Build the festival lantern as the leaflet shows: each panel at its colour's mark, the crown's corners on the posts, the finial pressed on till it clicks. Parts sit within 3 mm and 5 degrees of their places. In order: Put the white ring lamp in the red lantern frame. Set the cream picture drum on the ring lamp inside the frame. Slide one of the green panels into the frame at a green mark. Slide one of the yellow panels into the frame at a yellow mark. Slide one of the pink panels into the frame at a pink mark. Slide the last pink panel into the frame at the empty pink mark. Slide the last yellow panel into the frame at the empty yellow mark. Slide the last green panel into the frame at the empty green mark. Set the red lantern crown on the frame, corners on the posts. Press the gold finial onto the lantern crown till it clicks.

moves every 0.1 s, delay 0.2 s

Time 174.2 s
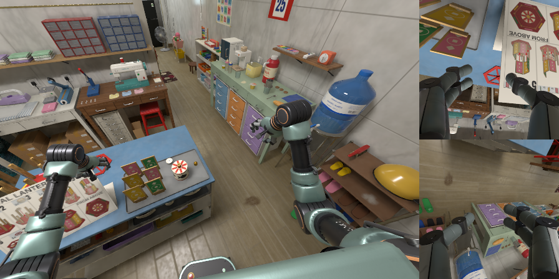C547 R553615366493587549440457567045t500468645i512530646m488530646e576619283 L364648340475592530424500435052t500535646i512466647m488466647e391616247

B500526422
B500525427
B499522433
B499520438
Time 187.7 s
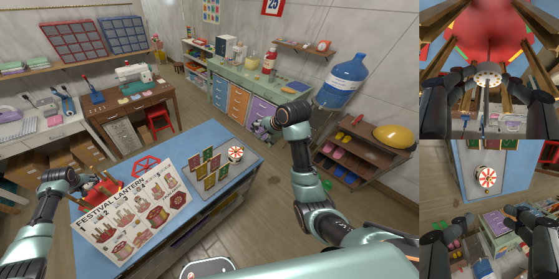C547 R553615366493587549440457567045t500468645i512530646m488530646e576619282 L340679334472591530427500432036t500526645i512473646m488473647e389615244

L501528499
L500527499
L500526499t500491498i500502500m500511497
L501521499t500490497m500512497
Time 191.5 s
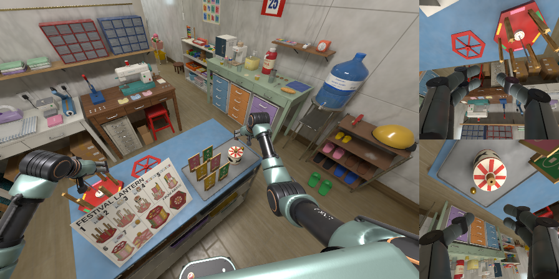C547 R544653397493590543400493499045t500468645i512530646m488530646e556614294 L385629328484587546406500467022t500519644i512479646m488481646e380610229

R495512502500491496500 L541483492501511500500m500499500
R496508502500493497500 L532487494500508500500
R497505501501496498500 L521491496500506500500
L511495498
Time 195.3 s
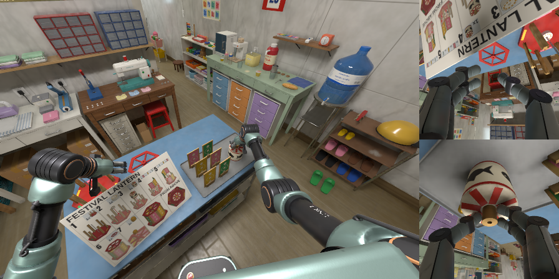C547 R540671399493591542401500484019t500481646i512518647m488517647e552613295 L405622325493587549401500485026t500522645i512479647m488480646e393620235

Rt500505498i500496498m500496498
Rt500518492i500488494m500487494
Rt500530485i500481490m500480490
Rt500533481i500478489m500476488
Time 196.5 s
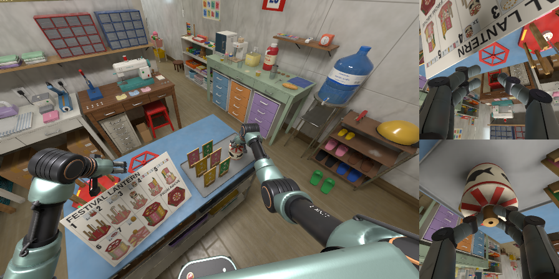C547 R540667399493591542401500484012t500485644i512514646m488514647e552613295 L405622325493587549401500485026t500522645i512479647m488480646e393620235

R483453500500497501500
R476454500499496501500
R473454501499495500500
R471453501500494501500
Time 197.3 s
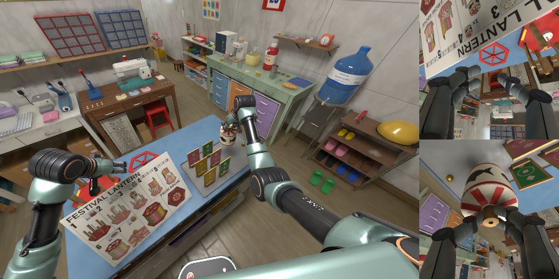C547 R521629400487591539404498472011t500485644i512514646m488514647e541604303 L405622325493587549401500485026t500522645i512479647m488480646e393620235

R483472499
R489480500500498500500
R496491499
R500497499
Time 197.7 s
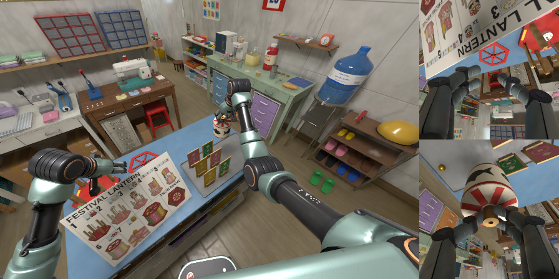C547 R513617400484591538406497467011t500485644i512514646m488514647e537597307 L405622325493587549401500485026t500522645i512479647m488480646e394620235

hold
hold
B500501501
B500504506
B499511517
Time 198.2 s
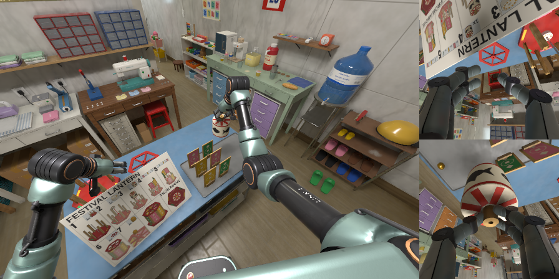C547 R513617400484591538406497467011t500485644i512514646m488514647e536597307 L405622325493587549401500485026t500522645i512479647m488480646e393620235

B498519530
B497528542
B496535553
B494541563
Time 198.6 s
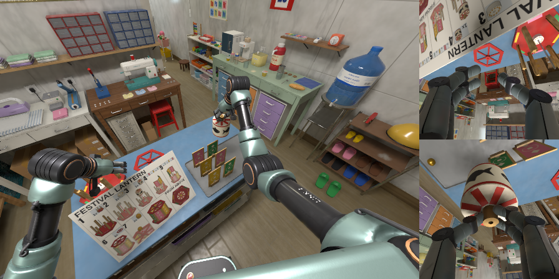C547 R512617400483591538406497467011t500485644i512514646m488514647e531597307 L405621324492587549401499485026t500522645i512479647m488480646e389620232

B494544569
B493546573
B493549577
B492549578
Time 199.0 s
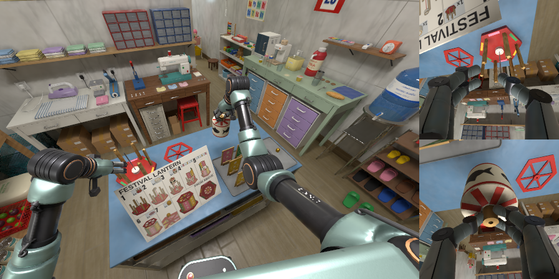C547 R513617400484591538406497467011t500485644i512514646m488514647e537597306 L405622324493587549401500485026t500522645i512479647m488480646e393620234

B492549578
B493546573
Rm500475487 B494543568
B495538560
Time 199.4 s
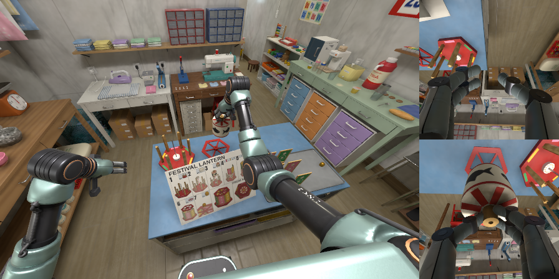C547 R513617400484591538406498467011t500485644i512514646m488514647e537597307 L406622324493587549401500485026t500522645i512479647m488480646e394620235

B496533551
B497525539
B498518529
R503499499 B499509515
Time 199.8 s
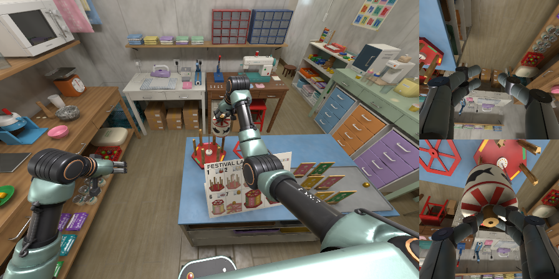C547 R513617400484591538406498467011t500485644i512514646m488514646e535597307 L406622325493587549401500485026t500522645i512479647m488480646e394620234

hold
hold
hold
hold
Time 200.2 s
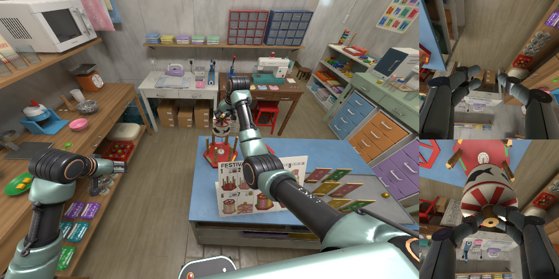C547 R513617400484591538406498467011t500485644i512514646m488514646e538597307 L406622325493587549401500485026t500522645i512479647m488480646e395620236

hold
hold
hold
hold
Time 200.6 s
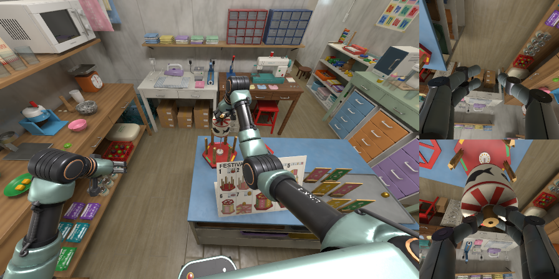C547 R513617400484591538406497467011t500485644i512514646m488514646e536597307 L405622325493587549401500485026t500522645i512479647m488480646e393620235

hold
R505501500498500501500
R507502500497500501500
R507503500497500501500
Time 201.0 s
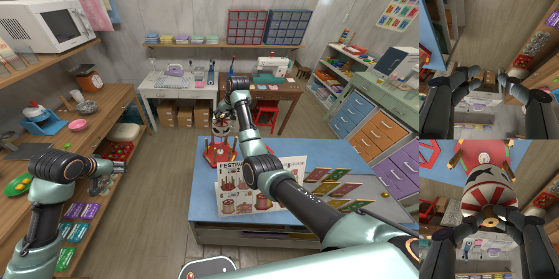C547 R513617400484591538406497467011t500485644i512514646m488514646e537597307 L405622325493587549401500485026t500522645i512479647m488480646e393620235

R505504499
hold
Rt500528485m500474487
hold
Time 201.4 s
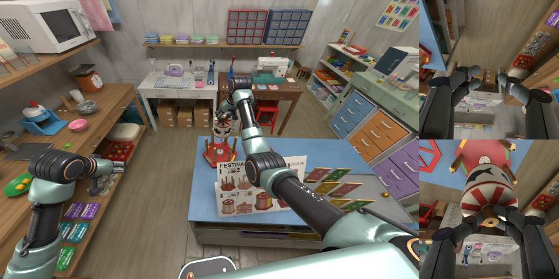C547 R515619401483592534406495467011t500485644i512514646m488514646e539596308 L405622325493587549401500485026t500522645i512479647m488480646e393620235

R501499499
hold
R501500499
R500501498
R500503498
R500503499
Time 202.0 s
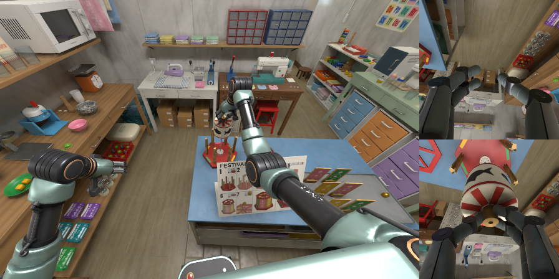C547 R515620401483592534406495467011t500485645i512514646m488514646e539596308 L405622325493587549401500485026t500522645i512479647m488480646e393620235

R500503499
R501503499
R501504499
R501504499
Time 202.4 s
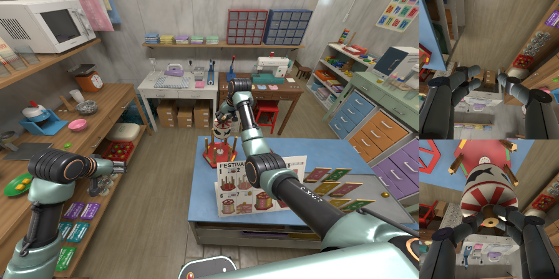C547 R515621401483592534406495467011t500485645i512514646m488514646e539597308 L405622325493587549401500485026t500522645i512479647m488480646e393620235

R501502498
R501500498
hold
hold
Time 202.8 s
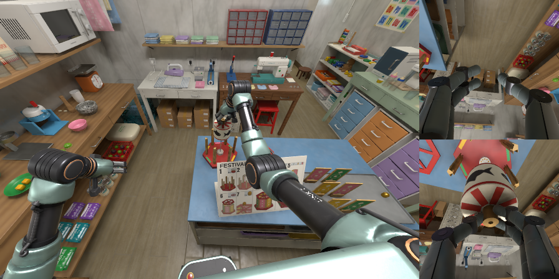C547 R515623401483592534406495467011t500485645i512514646m488514646e539597307 L405622325493587549401500485026t500522645i512479647m488480646e393620235

R501508499499500499500
R501517499
R500524498
R501527498
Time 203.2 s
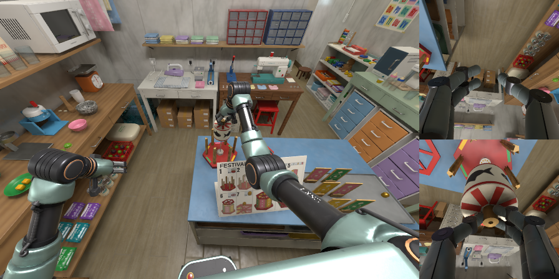C547 R515628401484593533406495467011t500485645i512514646m488514646e539598307 L405622325493587549401500485026t500522645i512479647m488480646e393620235

R501530499
R501533499
R501533499
R501533498
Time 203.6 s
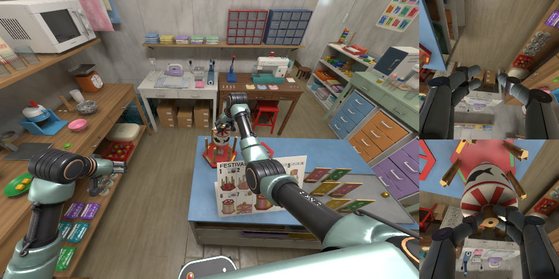C547 R515642401484593533406495467011t500485645i512514646m488514646e539602304 L405622325493587549401500485026t500522645i512479647m488480646e393620235

R501533498
R501531499
R501526499
R501519499i500476488m500474485
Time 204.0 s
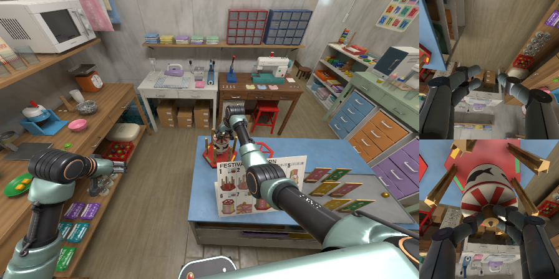C547 R515656401484593533406495467011t500485645i512514646m488514646e540604303 L405622325493587549401500485026t500522645i512479647m488480646e393620235

R501514498
R500510498t500521490i500481492m500480490
Rt500508497i500494498m500493498
R500500499t500499500i500501500m500501501
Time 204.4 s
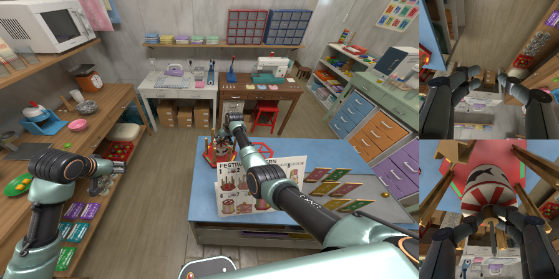C547 R515662401484593533406495467012t500485645i512514646m488514646e540604303 L405622325493587549401500485026t500522645i512479647m488480646e393620235

R501499499t500498500i500502500m500502500
Rt500497500i500503500m500503500
Rt500497500i500504500m500504500
Rt500492500i500509500m500509500
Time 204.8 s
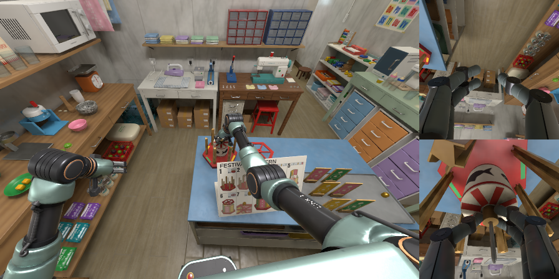C547 R515662401484593533406495467017t500482645i512516646m488517647e540604303 L405622325493587549401500485026t500522645i512479647m488480646e393620235

Rt500494500
Ri500505500m500505499
hold
hold
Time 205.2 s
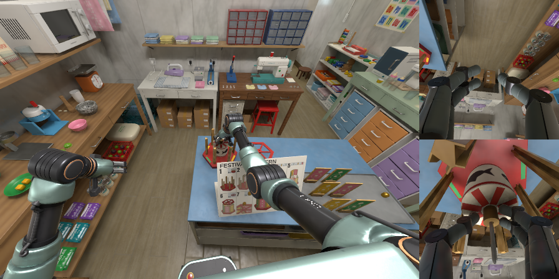C547 R515662401484593533406495467032t500475645i512524646m488525646e540604303 L405622325493587549401500485026t500522645i512479647m488480646e393620235

hold
R501488498
R501475498t500507498i500494499m500495499
R504462498501501500500t500502500i500497500m500498500
R510454496501503500500t500506499i500495499m500495499
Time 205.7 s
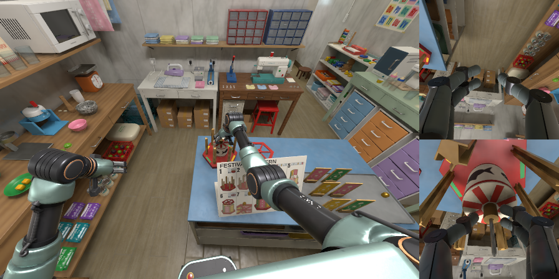C547 R515657400484593534406495467030t500476645i512524646m488524646e540604302 L405622325493587549401500485026t500522645i512479647m488480646e393620235

R522456492501507501500t500515495i500488496m500488497
R534461488502512501500t500501500i500498500m500499500
R544474484502516501500t500495502i500503501m500502501
R551483482503518501500
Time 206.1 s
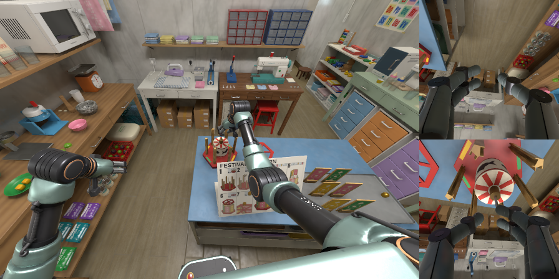C547 R523640398486592537403495476011t500487642i512514644m488516644e544608300 L405622325493587549401500485026t500522645i512479647m488480646e394620235

R553491481503519501500m500503502
R554494481503519501500i500502501m500501501
R554495481502519502500
R554496482502519502500
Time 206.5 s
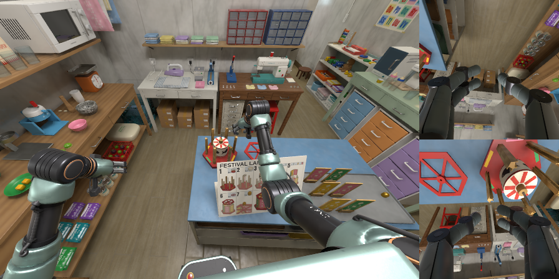C547 R548634390497590544400494506025t500478645i512521646m488521647e556615293 L405622325493587549401500485026t500522645i512479647m488480646e393620235

R552498482502519501500
R553500481502519501500
R553500481502519501500
R552500482501519501500
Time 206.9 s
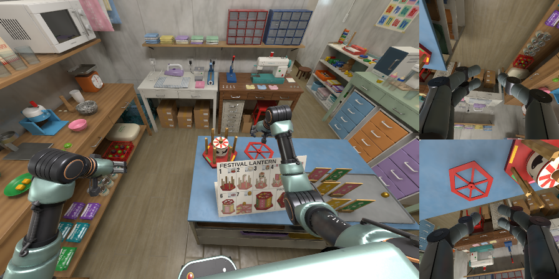C547 R570634382508588546406491533026t500478645i512521647m488521647e574618285 L405622325493587549401500485026t500522645i512479647m488480646e393620235

R553501482501519501500
R553502482501519502500
R553503482500519502500
R553503482500519502500
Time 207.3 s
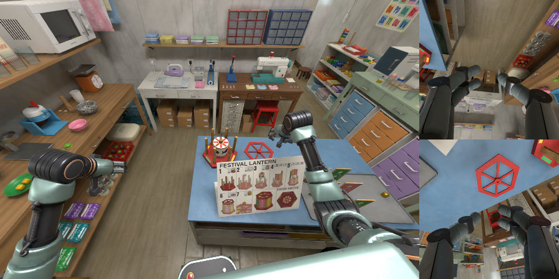C547 R590635376517588545417489555026t500478645i512521647m488521647e593614277 L405622325493587549401500485026t500522645i512479647m488480646e393620235

R552504482500519502500
R551504482499519502500
R552505482499519502500
R553506482499519502500
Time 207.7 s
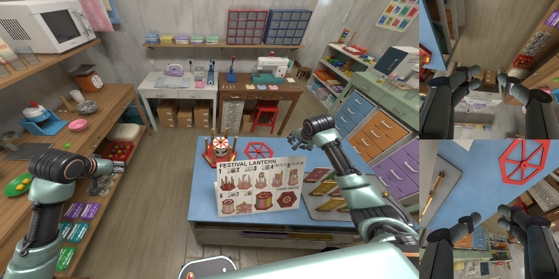C547 R615637368527589537439487578026t500478645i512521647m488521647e609604270 L405622325493587549401500485026t500522645i512479647m488480646e393620236

R552507482498519502500
R551508482498519502500
R551509482498519502500
R552510482498519503500
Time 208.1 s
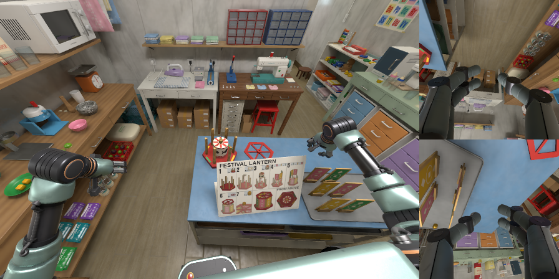C547 R634640361533591527460487591026t500478645i512521647m488521647e619594266 L405622325493587549401500485026t500522645i512479647m488480646e393620236

R552511483498519503500
R550511483498518502500
R545513484498516502500
R537514487498513502500
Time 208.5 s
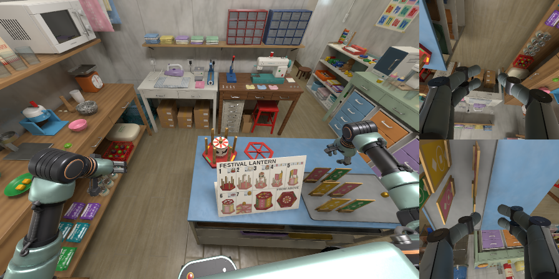C547 R659646353534593513490489599026t500478645i512521647m488521647e621590267 L405622325493587549401500485026t500522645i512479647m488480646e393620236

R521516492498508501500
R507516496
R500510498
hold
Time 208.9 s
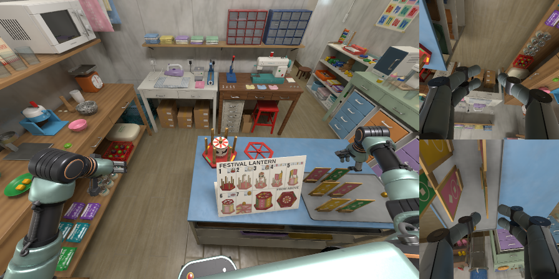C547 R667653350533594508501491600026t500478645i512521647m488521647e617592272 L405622325493587549401500485026t500522645i512479647m488480646e393620236

hold
hold
hold
hold
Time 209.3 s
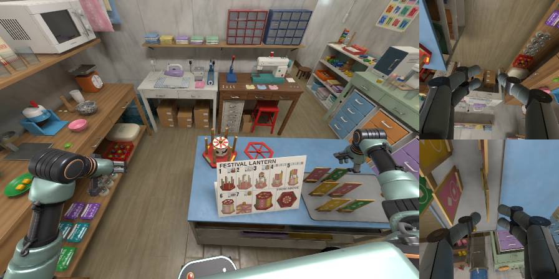C547 R667654350534594508500491600026t500478645i512521647m488521647e617592272 L405622325493587549401500485026t500522645i512479647m488480646e393620236

R498498500
hold
R498498499
hold
hold
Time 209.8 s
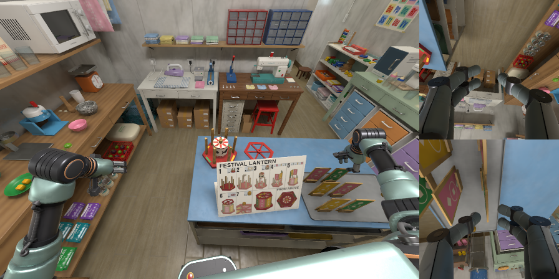C547 R667654351534594508500491600026t500478645i512521647m488521647e617592272 L405622325493587549401500485026t500522645i512479647m488480646e393620236

hold
R499506498t500504500i500495500m500495500
R498514498501500499500
R498519499t500504500i500495500m500495500
R498519499t500506498i500495498m500495498
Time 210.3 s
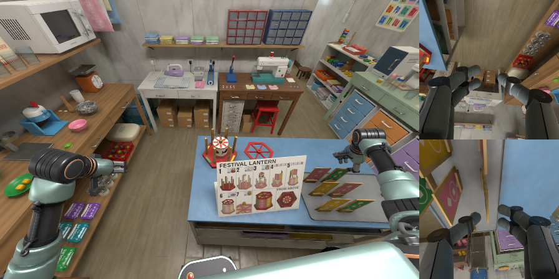C547 R667656351534594508500491600022t500480645i512519647m488519647e616594272 L405622325493587549401500485026t500522645i512479647m488480646e393620236

R499515499t500501500i500499500m500499500
R499511499t500505499i500495499m500496499
R499505499t500498501i500501501m500502501
Rt500499501m500501501
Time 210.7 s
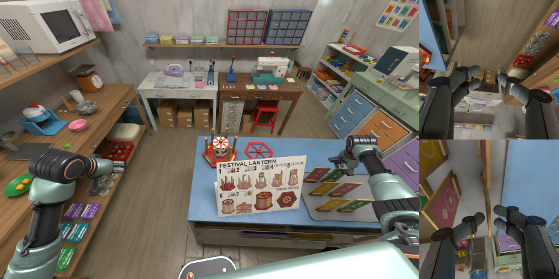C547 R667663351535593509500491600013t500484644i512515646m488515646e614597274 L405622325493587549401500485026t500522645i512479647m488480646e393620236

hold
Rt500503500i500496500m500496500
Rt500505500i500495500m500494500
Ri500495500
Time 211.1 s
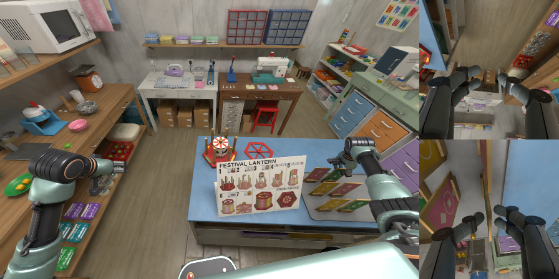C547 R667665351535593509500490600013t500484645i512515647m488515647e613597274 L405622325493587549401500485026t500522645i512479647m488480646e393620236

Rt500504500i500495500m500495500
Rt500505500i500495500m500494500
Ri500495500m500494500
Rt500505498i500496498m500496498
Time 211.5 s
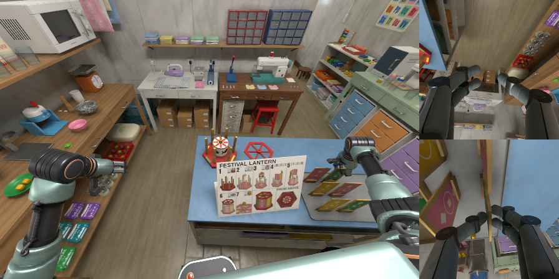C547 R667665351535593509500491600002t500490645i512509647m488509647e613597274 L405622325493587549401500485026t500522645i512479647m488480646e393620236

Rt500516491i500487493m500487493
Rt500527483i500479488m500479488
Rt500529481i500477487m500477487
Ri500477487m500476486
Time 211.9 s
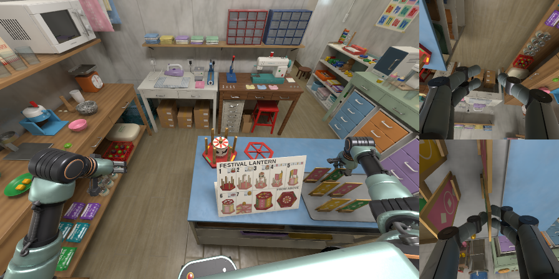C547 R667665351535593509500491600000t500492645i512507646m488507646e613597274 L405622325493587549401500485026t500522645i512479647m488480646e393620236

hold
Rm500476487
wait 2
R499488498
R499476499
R499463501500499500500
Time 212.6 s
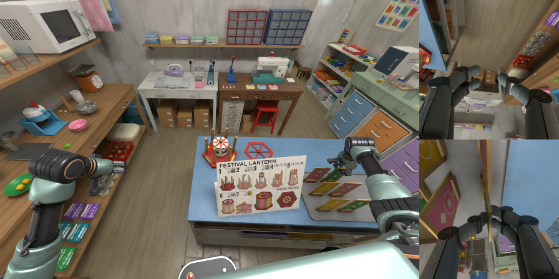C547 R666664351535593509500491600000t500492644i512507646m488507646e614596273 L405622325493587549401500485026t500522645i512479647m488480646e393620236

R496456505501496500500
R491464513501490498500
R486478520502485497500
R483485526502482497500
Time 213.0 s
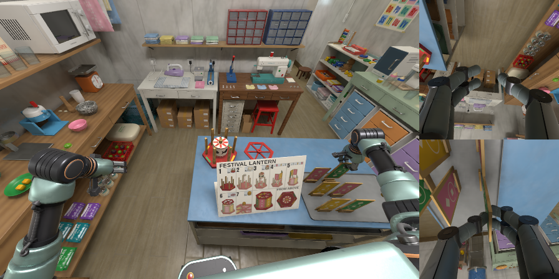C547 R665648354535593512493490599000t500492644i512507646m488507646e619591271 L405622325493587549401500485026t500522645i512479647m488480646e393620236

R483488526502481497500
R482489525503481497500
R481488523503482497500
R479487521502482497500
